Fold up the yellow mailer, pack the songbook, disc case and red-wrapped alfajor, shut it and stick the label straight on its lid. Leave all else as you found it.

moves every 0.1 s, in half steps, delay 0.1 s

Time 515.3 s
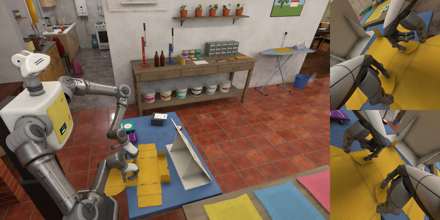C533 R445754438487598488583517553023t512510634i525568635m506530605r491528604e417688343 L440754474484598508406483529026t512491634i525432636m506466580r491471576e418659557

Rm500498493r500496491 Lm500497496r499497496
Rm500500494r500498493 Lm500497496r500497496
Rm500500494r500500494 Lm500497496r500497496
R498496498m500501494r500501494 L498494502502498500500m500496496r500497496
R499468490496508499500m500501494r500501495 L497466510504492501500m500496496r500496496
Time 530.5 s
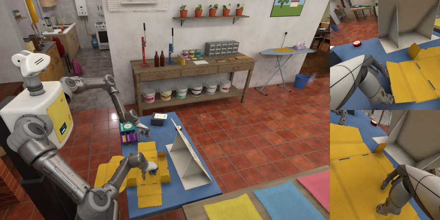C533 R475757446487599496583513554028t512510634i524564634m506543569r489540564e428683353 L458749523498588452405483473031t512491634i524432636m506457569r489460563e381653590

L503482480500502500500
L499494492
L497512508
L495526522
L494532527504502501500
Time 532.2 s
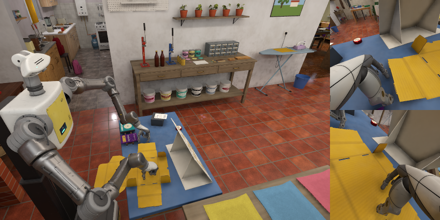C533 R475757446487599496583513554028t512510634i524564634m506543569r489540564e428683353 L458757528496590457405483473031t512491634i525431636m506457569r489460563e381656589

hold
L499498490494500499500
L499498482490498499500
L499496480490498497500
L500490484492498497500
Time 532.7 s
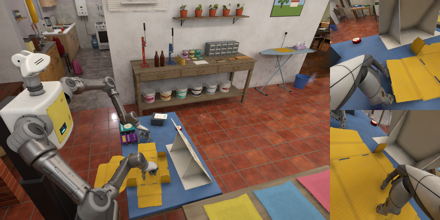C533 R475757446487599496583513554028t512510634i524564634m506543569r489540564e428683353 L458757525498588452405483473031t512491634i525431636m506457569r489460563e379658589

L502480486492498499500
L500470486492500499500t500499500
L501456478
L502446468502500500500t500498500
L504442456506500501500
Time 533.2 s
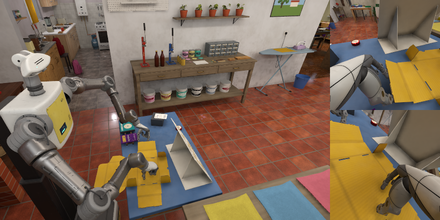C533 R475757446487599496583513554028t512510634i524564634m506543569r489540564e428683353 L458747520499586448405483474031t512491634i525431636m506457569r489460563e380654590

L507444450506500501500
L507450447506502503500e546468488
L505454446t500501500e549470485
L506460442504502501500
L507464438508500501500t500502500
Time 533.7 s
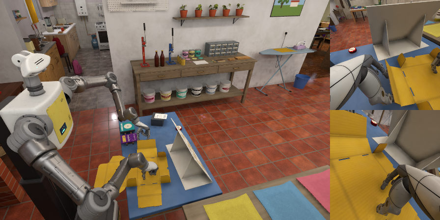C533 R475757446487599496583513554028t512510634i524564634m506543569r489540564e428684353 L460735507498588452405483474030t512490634i525431636m506457569r489460563e389647588

L509468437518502504500t500501500
L511472439525506508500
L508478441529506510500e591464442
L508484445529506510500
L507490450527506508500
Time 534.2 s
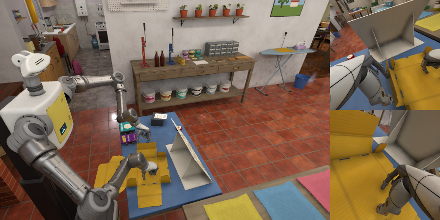C533 R475757446487599496583513554028t512510634i524564634m506543569r489540564e428684353 L462729493491595471405482473031t512491634i525431636m506457569r489460563e409641575

L504494458525506506500
L501496476
L501498490
L500500498502500500500
hold
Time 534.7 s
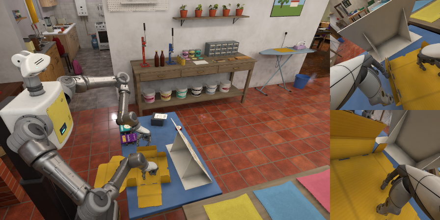C533 R475757446487599496583513554028t512510634i524564634m506543569r489540564e428684353 L463728488488598482405483474031t512491634i525431636m506457569r489460563e417639568

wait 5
L498502500
hold
hold
hold
L498472516508500503500
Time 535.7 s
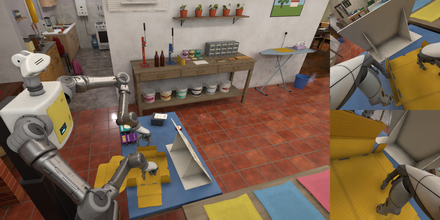C533 R475757446487599496583513554028t512510634i524564634m506543569r489540564e428684353 L463729488488598482405483474031t512491634i525431636m506457569r489460563e417640567

L496448532514502504500e505440507
L496446530518504504500
L498460514517504506500
L507476481
R495508495 L515492450506502503500
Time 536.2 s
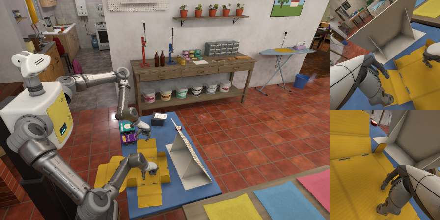C533 R475757446487599496583513554028t512510634i524564634m506543569r489540564e428684353 L462719494484598493405483474031t512491634i525431636m506457569r489460563e418629568

R495482493 L518504446502514500500
R495454489 L514512458500528498500
R500440474498508502500 L511514467499536496500e510508483
R499448449498516502500 L508516469497538495500e508508487
R501470423496522501500 L508518471496538497500e505508491
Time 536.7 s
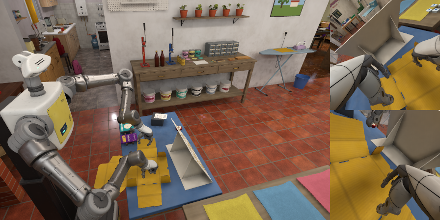C533 R474748441486599496585514550031t512510634i525571636m506543569r489540564e428679347 L467721482484599498402484493031t512491634i525431636m506457569r489460563e425630559

R503490406496526501500 L508520471496538497500e506514489
R504498398496528501500 L508524475496538497500e503510494
R502500397496530501500 L507530479496534497500
R504500400496530501500e469480447 L507550481496524497500
R504500402494528501500e471478449 L504574484498512498500
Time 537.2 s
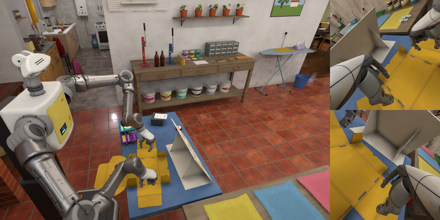C533 R475746416484599497595516527032t512509634i525571636m506543569r489540564e419674331 L470728475485599501405485526031t512491634i525431636m506457569r489460563e426635556

R504498400494528501500e470478453 L503590490
R504500402496528501500e470480457 L501594496
R502512415496524499500e472488468 L498586502498500500500
R499528435496520499500e478500483 L496572501
R499542465 L497548504
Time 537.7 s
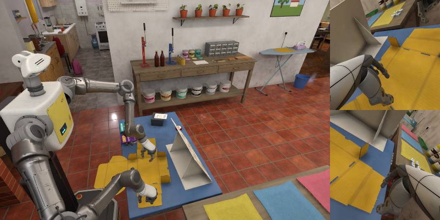C533 R477748391483598497598518503032t512509634i525571636m506543569r489540564e411670320 L471751473485599501406485530031t512491634i525431636m506457569r489460563e425652551

R498550488498504500500 L498528502
R498532500 L500518502500500498500
R497510504 L500514502
L495514503
hold
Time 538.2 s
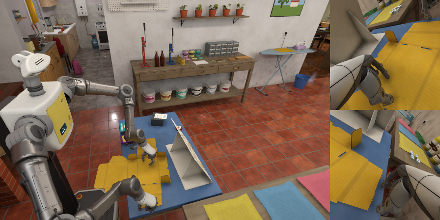C533 R477756388482598497598518499032t512509634i525571636m506543569r489540564e410674321 L471757473487599501405487530030t512491634i525434635m506457569r489460563e424656550

hold
hold
hold
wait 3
R497502510
R494504515502500500500
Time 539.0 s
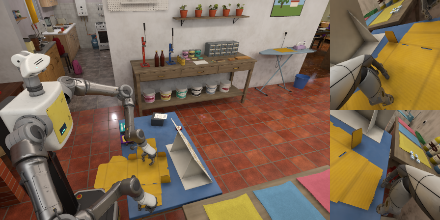C533 R476756389482598497598518499032t512509634i525571636m506543569r489540564e410674322 L471757473487599500405488530029t512491634i525435635m506457569r489460563e423657550

R494506515510502499500
R496504512522504499500
R495504505530506500500
R496506501536506501500
R496506501536506501500
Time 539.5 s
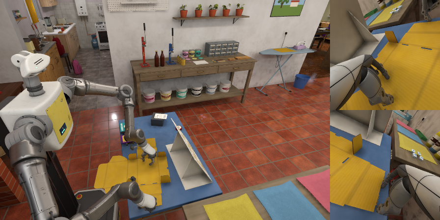C533 R476757391483598514598517499031t512509634i524570636m506543569r489540564e406675320 L471757473487599500405487530029t512491634i524436634m506457569r489460563e423657550

R496504501534506501500
R496494501530506500500
R495484503526504500500
R497474510522502499500
R496470514516502500500
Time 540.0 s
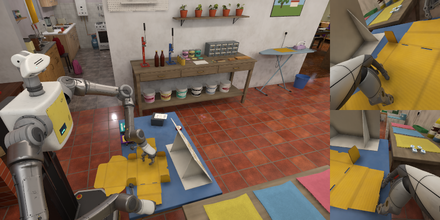C533 R475754392484589542598518499031t512509634i524570636m506543569r489540564e397674314 L471757473487599501405487530028t512491634i524438634m506457569r489460563e423657550

R498468518
R497470522504500501500e510486497
R496470526
R494474525
R495484520
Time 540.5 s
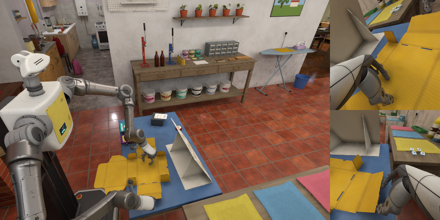C533 R475747395485588545598518499031t512509634i524570636m506543569r489540564e398671313 L471757473487599501405487530027t512491634i524439633m506457569r489460563e423657550

R497494510
R499512492
R501526478
R504532472498498500500
R504532470492498499500
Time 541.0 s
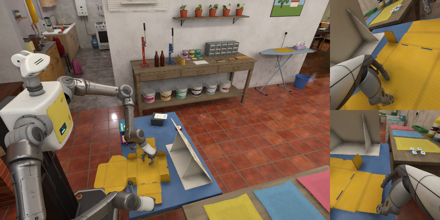C533 R475751392484588545598518499032t512509634i525571636m506543569r489540564e397671312 L471757473487599501405487530027t512491634i524439633m506457569r489460563e423657550

R501534478492498499500
R499534490494500499500
R500520498
R500506500498500500500
hold
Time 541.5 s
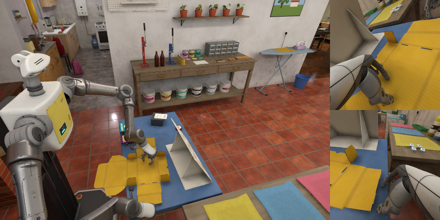C533 R476757389484590541598518499032t512509634i525571636m506543569r489540564e397674314 L471757473487599501405487530027t512491634i524439633m506457569r489460563e423657550

R498498502
R497498504498500500500
R498498516486496500500 L494510499
R498496528476494501500 L494512501
R496494528494496501500 L494512501
R496492518518502501500
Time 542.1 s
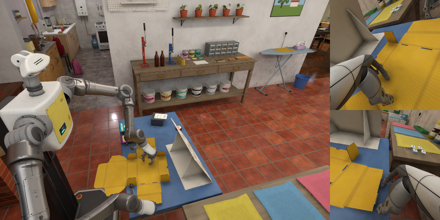C533 R476757392483593532598518500031t512509634i525571636m506543569r489540564e400675316 L471757473487599501405487530027t512491634i524439633m506457569r489460563e423657550

R495484507532506500500
R495472509532506500500
R495456522e498484488
R496444532e511482493
R494440546496500499500t500499499e520488503
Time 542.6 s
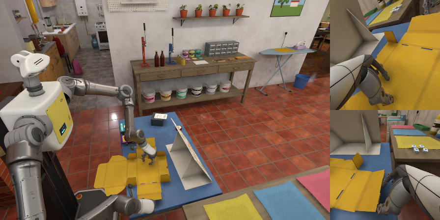C533 R475749396484585550598518500032t512510634i525571636m506543569r489540564e397672313 L471757473487599501405487530027t512491634i524440633m506457569r489460563e423657550

R493442553492498499500
R492448555492498499500
R492454555494500501500
R490460557496500501500t500501501
R489464561494498499500t500502501
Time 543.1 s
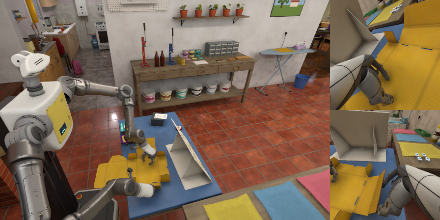C533 R473736409484587546598518500032t512509633i525571636m506543569r489540564e403672316 L471757473487599501405487530027t512491634i524440633m506457569r489460563e423657550

R491468563484496500500t500501501
R493470562472494500500
R492476557468494500500e574498561
R493484553470494500500
R493490548474494500500
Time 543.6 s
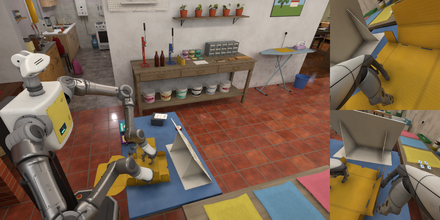C533 R471729423483595527598517500031t512510634i525571636m506543569r489540564e418674329 L471757473487599501405487530027t512491634i524440633m506457569r489460563e423657550

R494492540480496501500
R497496524488498500500
hold
hold
hold
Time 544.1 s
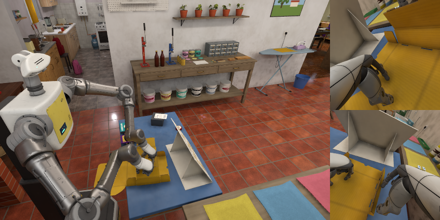C533 R471729429482597515598518500031t512510634i525571636m506543569r489540564e424675337 L471757473487599501405487530027t512491634i524440633m506457569r489460563e423657550

hold
hold
R498500500
R498502500
hold
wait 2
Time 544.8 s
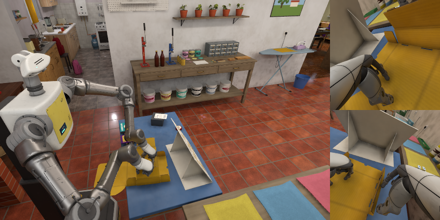C533 R471729429482597515598518500031t512510634i525571636m506543569r489540564e424675337 L471757473487599501405487530027t512491634i524440633m506457569r489460563e423657550

R502472486492498501500t501506500i500505500m500501537r500500535 L492502501t501492500i501484502m500499536r500500536
R504448472482496499500t501509500m501533567r500534567 L492488501t502489500m501467566r500466568
R504448472480496499500t502511500i500504499r499540560 L496464499t502487500i501486502r499460560
R504464482482494499500t501507500m501532526r500536528 L498440500t501492500r500464528e515452506
R511480495490482501500t501506500 L496430499505510491500t501494500e515444508
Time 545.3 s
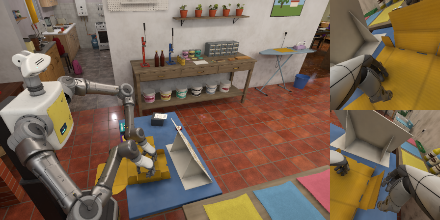C533 R472720423482598503598518501039t514520634i525576635m507574635r488574631e428668336 L471751473486599501405487530037t514478634i525424635m507426635r488426631e424651552

R521494507500468502500t500501500i500499500m500502500 L492432499512522484500t500495499i500503500m500499500
R527500512508462503500t500506499i500496500m500498500 L488438500515526478500t500499500i500500501m500499500
R529502512510462501500t500503500i500500501m500500501e507474491 L484444500515526478500t500499500i500499500
R529502510510462501500i500502500m500501500 L476454501515526478500
R529502512510460501500i500502500m500501500 L469466502515526480500
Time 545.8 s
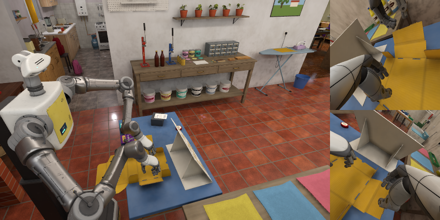C533 R479720425480598500593519533034t514525634i525575636m507576636r489577631e431661334 L468735474507599514413499549035t514475634i525424635m507424635r489424631e425641555

R529502512510460501500 L463476505515526480500
R529502512510462501500 L461480507515526478500
R527502512508462501500 L456486508515526478500e495498509
R527502512508462501500 L453488508515526478500e495500509
R529500512510462501500 L453488508515526478500e492504511
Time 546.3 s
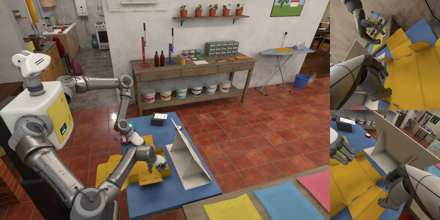C533 R487721428478597500574517565035t514525634i525576635m507576635r489577631e435656335 L459730475531592523428507569035t514474634i525424635m507424635r489424631e424641558

R529500512510462501500 L450486509515526480500e490504513
R527502512508462501500 L450486509515526480500e493502509
R527502512508462501500 L452488510515524478500e493506509
R529502512508460501500 L452490510515524478500e495504509
R529502512508460501500 L452488510515526480500e484514516
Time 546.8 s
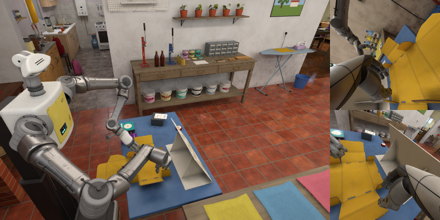C533 R495722431476597499546512588035t514525634i525576635m507576635r489577631e441651343 L447726478555580525448510585035t514474634i525424635m507424635r489424631e421642561

R526502514508462501500 L452488510515526480500e472526526
R526500514508462501500 L452488509513526478500e465530532
R527500512508460501500 L452488510513526478500e463528531
R527502512508460501500 L454490512515526478500e461524535
R523506511508462501500 L460496511515526478500e457526534
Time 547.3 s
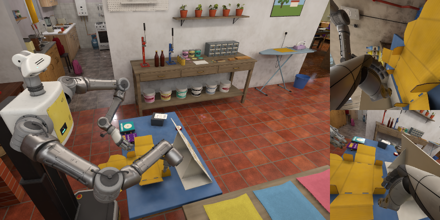C533 R502723435475597498512505599035t514525634i525576635m507576635r489577631e447653358 L436722480575564518471506596035t514474634i525424635m507424635r489424631e412650569

R519510511508462501500 L464504509515524478500e460526529
R515520508506466501500 L473526508510518483500e460534523
R511532508504474501500 L483548508507510491500e457544518
R497554504502486500500 L495564503503504496500e460552509
R486564498 L504566501
